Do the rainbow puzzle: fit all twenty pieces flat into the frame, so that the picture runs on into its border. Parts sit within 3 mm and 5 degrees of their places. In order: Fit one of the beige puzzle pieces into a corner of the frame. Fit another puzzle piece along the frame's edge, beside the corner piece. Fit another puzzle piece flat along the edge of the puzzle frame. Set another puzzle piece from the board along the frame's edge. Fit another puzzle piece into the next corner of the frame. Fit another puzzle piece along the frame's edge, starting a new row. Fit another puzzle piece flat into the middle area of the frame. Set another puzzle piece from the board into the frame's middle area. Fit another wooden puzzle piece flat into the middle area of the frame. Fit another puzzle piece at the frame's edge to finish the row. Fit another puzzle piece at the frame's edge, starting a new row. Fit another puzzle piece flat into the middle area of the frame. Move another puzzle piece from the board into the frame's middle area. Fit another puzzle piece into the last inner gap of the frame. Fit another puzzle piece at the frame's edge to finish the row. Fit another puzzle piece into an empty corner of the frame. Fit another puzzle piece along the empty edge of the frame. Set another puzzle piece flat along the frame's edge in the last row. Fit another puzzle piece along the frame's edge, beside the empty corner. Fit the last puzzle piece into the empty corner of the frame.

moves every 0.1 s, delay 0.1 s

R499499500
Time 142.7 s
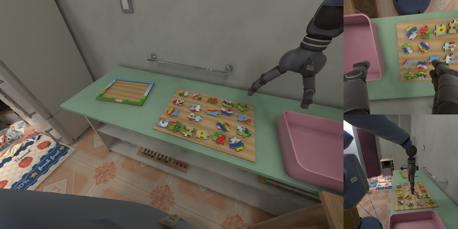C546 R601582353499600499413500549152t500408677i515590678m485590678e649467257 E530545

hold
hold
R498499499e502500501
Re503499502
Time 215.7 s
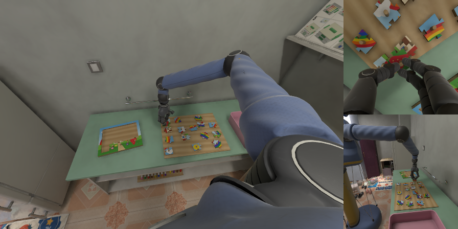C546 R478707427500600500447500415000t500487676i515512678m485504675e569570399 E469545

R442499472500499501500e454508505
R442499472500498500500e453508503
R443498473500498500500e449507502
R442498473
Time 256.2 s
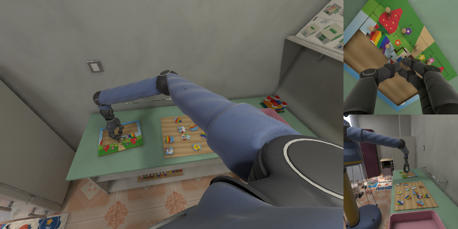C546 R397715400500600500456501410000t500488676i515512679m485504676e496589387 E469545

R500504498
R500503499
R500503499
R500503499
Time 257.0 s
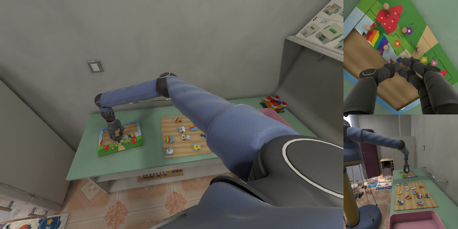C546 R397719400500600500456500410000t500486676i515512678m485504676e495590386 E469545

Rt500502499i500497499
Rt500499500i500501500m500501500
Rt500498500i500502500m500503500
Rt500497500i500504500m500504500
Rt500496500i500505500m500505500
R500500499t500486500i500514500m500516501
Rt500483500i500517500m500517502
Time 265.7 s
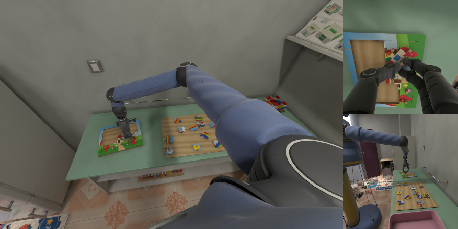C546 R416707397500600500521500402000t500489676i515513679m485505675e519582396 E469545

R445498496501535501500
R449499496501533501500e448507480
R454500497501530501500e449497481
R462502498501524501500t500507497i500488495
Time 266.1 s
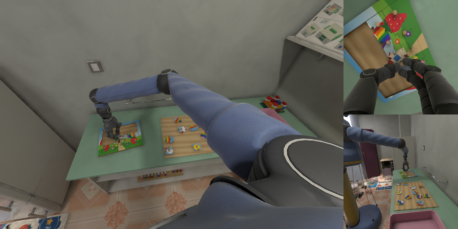C546 R390708396500600500464500407000t500489676i515513679m485505675e491586385 E469545

R473507498500518501500
R486508498500511501500
R496506499501505500500
R500502499
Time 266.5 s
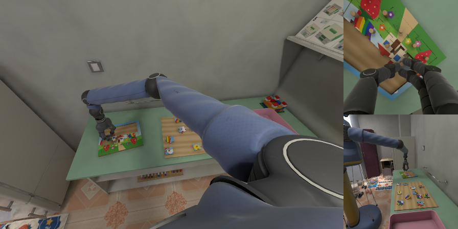C546 R383711396500600500447500415000t500489676i515513679m485505675e483589381 E469545

R500500499
hold
hold
hold
R502503498500502500500
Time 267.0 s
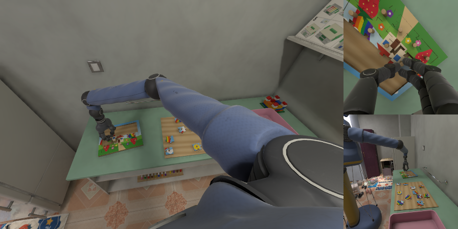C546 R382712396500600500448500415000t500489676i515513679m485505675e483589381 E469545

R504507498500503500500
R504508498500502500500
R503507498500501500500
R501506498
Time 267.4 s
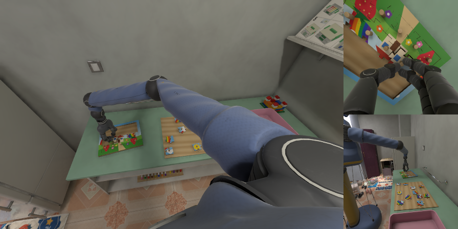C546 R384715396500600500445500417000t500489676i515513679m485505675e484591381 E469545

R500504498
R500503498
R500503499
R500502499
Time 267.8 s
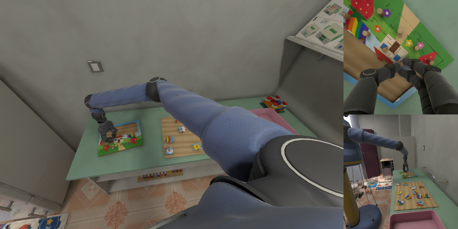C546 R384718396500600500445500417000t500489676i515513679m485505675e484593380 E469545

R500502499
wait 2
Rt500505498i500491497
Rt500502499i500497499
Rt500499500i500501500m500501500
Rt500498500i500502500m500503500
Rt500497500i500503500m500504500
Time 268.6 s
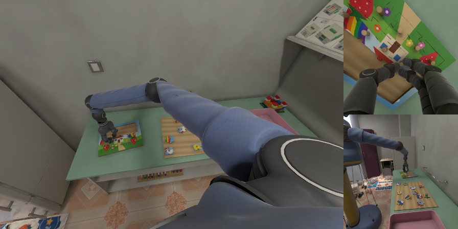C546 R384718396500600500445500417000t500487676i515513678m485505675e483593380 E469545

Rt500496500i500505500m500505500
Rt500486500i500514500m500515502
Rt500483500i500517500m500517502
Rt500483500i500516500m500515502
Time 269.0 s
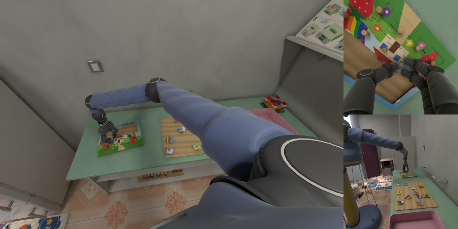C546 R384719396500600500445500417021t500476676i515523677m485517677e483594380 E469545

Rt500488500i500512500
Rm500504501
R500499499i500503501
R500498500t500505500i500496500m500499500
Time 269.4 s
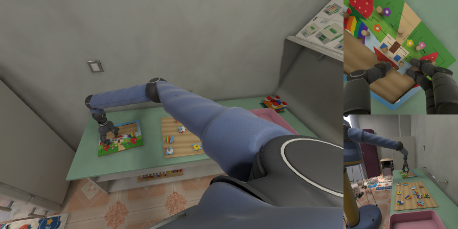C546 R384719396500600500445500417042t500464676i515533677m485525677e484594380 E469545

R500491499t500510499i500492500m500496499
R502482499t500512498i500491499m500494498
R513475503500497500500i500493499
R526473508500494500500t500499501i500500501m500505501
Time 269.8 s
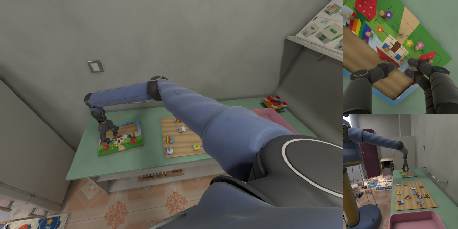C546 R387712397500600500446500416025t500475674i515525677m485520676e488590383 E469545

R541482513500491500500
R552492517500489500500i500502501m500506502e546489521
R558497519500487500500
R558498518500486499500
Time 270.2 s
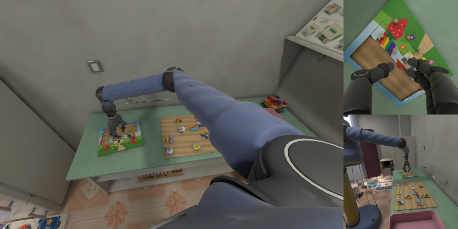C546 R408707404499600501461501408032t500472676i515526678m485526678e509584393 E469545

R557500517499486499500
R556499518499486499500
R557499518500486500500
R557498518500486500500e549490507
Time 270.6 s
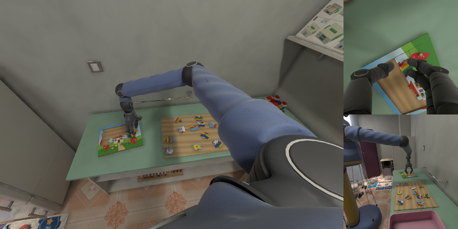C546 R433708412500600501482501402032t500472676i515526678m485526678e532581398 E469545

R558498518500486499500e546488505
R557498518500486499500e547491502
R557499518500486500500e548493500
R557499518500486500500e545491499
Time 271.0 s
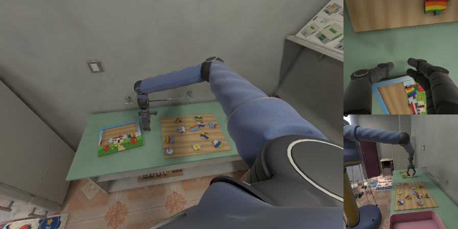C546 R458708421500600501504501400032t500472676i515526678m485526678e554576400 E469545

R557499518500486499500
R557498518500486499500
R557498518500486500500
R558499517500486500500
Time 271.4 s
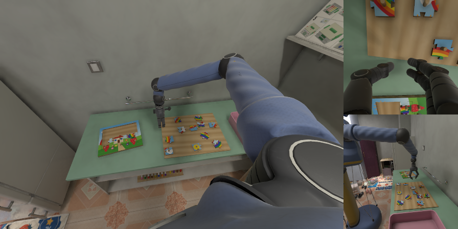C546 R480708429500600501523501403032t500472676i515526678m485526678e569573398 E469545

R557499517500486499500e539491491
R556498518500486499500e535489491
R557498518500486500500e533491491
R557498518500486500500
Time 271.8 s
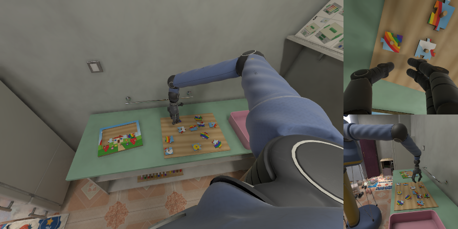C546 R505708437500600500543500410032t500472676i515526678m485526678e588568395 E469545

R557498518500486500500
R558498518500486499500
R558498517501486499500
R555498517501486500500e524495489
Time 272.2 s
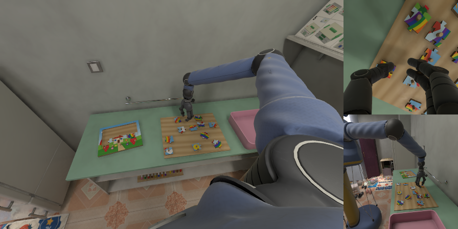C546 R534708447500600500564500423032t500472676i515526678m485526678e606564388 E469545

R552499516500487500500e518494491
R545500514500488499500e513499493
R535504510501490499500e508503496
R525507507501493500500
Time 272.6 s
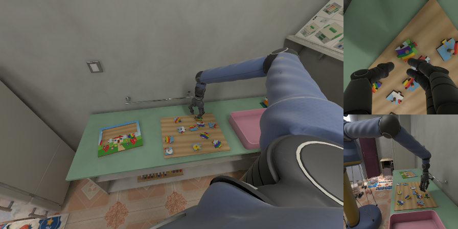C546 R552708453500600500576500435032t500472676i515526678m485526678e613562385 E469545

R513507504500496500500
R504507500
hold
hold
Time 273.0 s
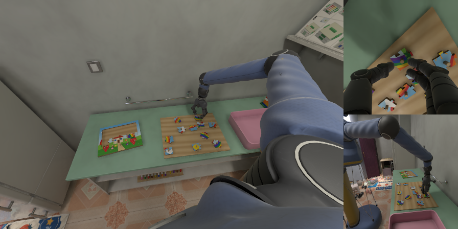C546 R557712455499600500579500439032t500472676i515526678m485526678e614564384 E469545

hold
hold
hold
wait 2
R500503498t500504500i500495500m500495500
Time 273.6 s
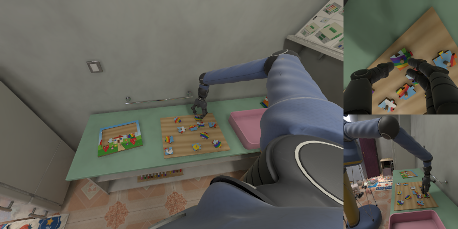C546 R557712455500600500579500439032t500472676i515526678m485526678e614564384 E469545

R501507497
R501508497m500495500
R500508498501499500500t500504500i500495500m500495500
R499505499t500504500i500495500m500495500
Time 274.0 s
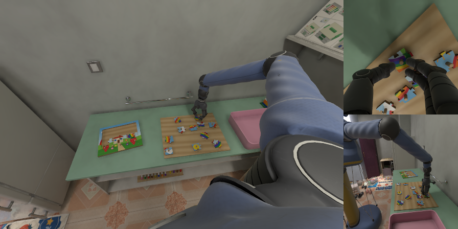C546 R558716454500600500579500439023t500476676i515522678m485522678e613565384 E469545

R500502499500500500500i500495500m500495500
Rt500504501i500495500m500495500
Rt500504501i500495500m500495500
Rt500504500i500495500m500495500
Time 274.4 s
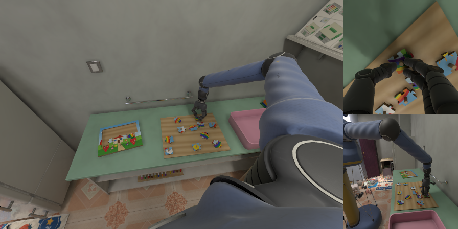C546 R558718454500600500580500440012t500481677i515516678m485515678e613566384 E469545

Rt500505500i500495500m500495500
Rt500506500i500500499m500495500
Ri500501500m500495500
Rt500501499i500497499m500499499
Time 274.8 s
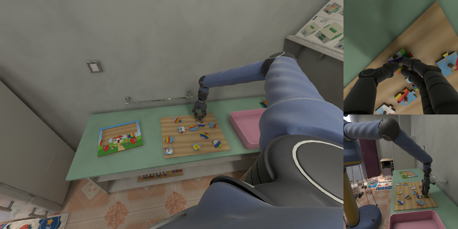C546 R558717454499600500580500440004t500485677i515514678m485511678e613566384 E469545

Rt500503498i500492498m500498498
Rt500506496i500489496m500496497
Rt500509496i500491497m500495498
hold
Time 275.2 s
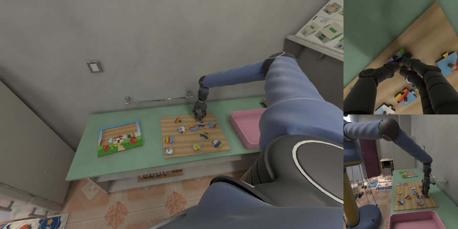C546 R558718454500600500580500440000t500487676i515512678m485506676e613566384 E469545

hold
R499489498i500491497
R497481498m500499500
R485476494500503500500
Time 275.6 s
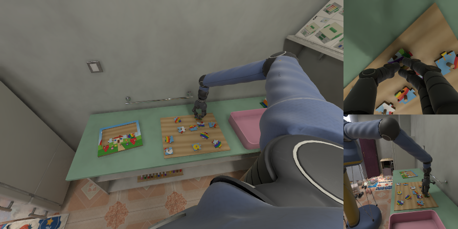C546 R557714454499600500580501440000t500487676i515512678m485504675e614564383 E469545

R471476489500505500500
R456483485500507500500e483498510
R445493482500510500500e472502515
R440498480500511499500
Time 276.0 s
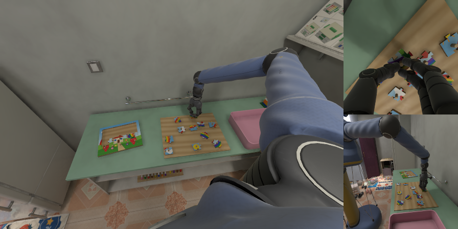C546 R542707450499600500574501433000t500487676i515512678m485504675e612562385 E469545

R441498480500512500500
R442499479499512500500
R442498480499512500500i500489496
R442498480500512501500e462508514
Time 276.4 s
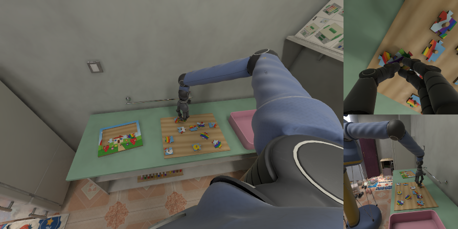C546 R514708440500600500558500419000t500487676i515512678m485504675e594567392 E469545

R442498480500512501500
R441497480500512500500
R441498480500512500500
R441499480500512500500e457510508
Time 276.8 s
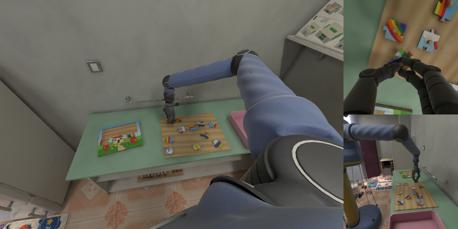C546 R488707431500600500542500409000t500487676i515512678m485504675e577569397 E469545

R442498480500512501500e453510508
R442498479500512500500e452510506
R442499480500512500500
R441498480501512501500
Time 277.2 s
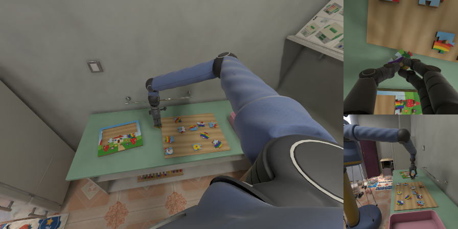C546 R463707423500600500524500403000t500487676i515512678m485504675e557573400 E469545

R442498480501512501500
R443498480500512500500
R442498480500513500500e445510496
R441498480500513500500e444507494
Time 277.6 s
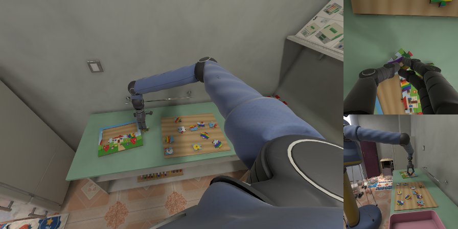C546 R437707414500600500505500400000t500487676i515512678m485504675e535578399 E469545

R441498480501512500500e444509491
R442498480501512500500
R442498480500512501500
R443499480500512501500
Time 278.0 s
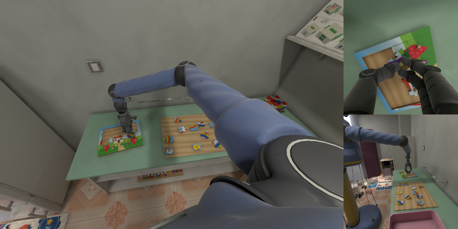C546 R415707407500600500489500401000t500487676i515512678m485504675e517581396 E469545

R442499480501512500500
R442498480501512500500
R443498479501512500500
R447499481501511501500
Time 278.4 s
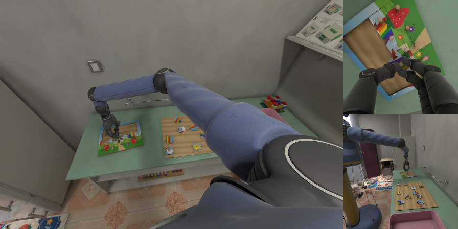C546 R386707398501600500468500405000t500487676i515512678m485503675e487586384 E469545

R454501483501510501500
R466504487500508500500e460504474
R475506491500506500500
R486506495501504501500
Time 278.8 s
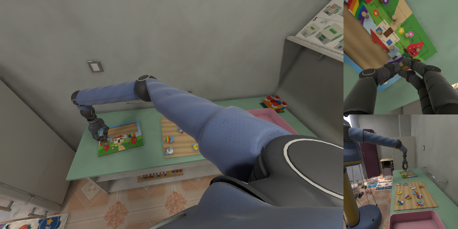C546 R371709392501600499457500410000t500487676i515512678m485503675e473588375 E469545

R496506497
R500503499
Rt500506498
hold
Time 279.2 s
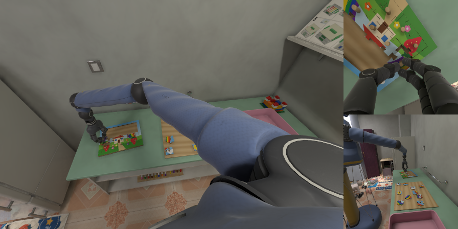C546 R369712392500600500455500411000t500487676i515512678m485503675e469589372 E469545

hold
hold
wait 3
R501499499
hold
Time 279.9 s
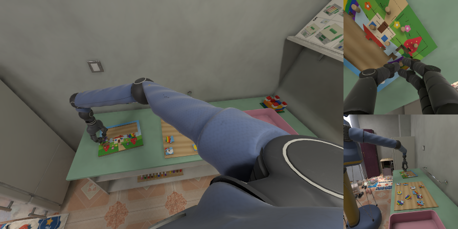C546 R369712392500600500455500411000t500487676i515512678m485503675e469589372 E469545

hold
hold
R502503498500502499500
R504507497500503499500
R504509497500502500500
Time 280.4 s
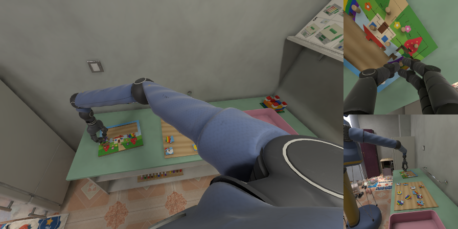C546 R370713392501600500453500412000t500487676i515512678m485503675e469591372 E469545

R503508498
R502506498500501500500
R500503498
R500502498
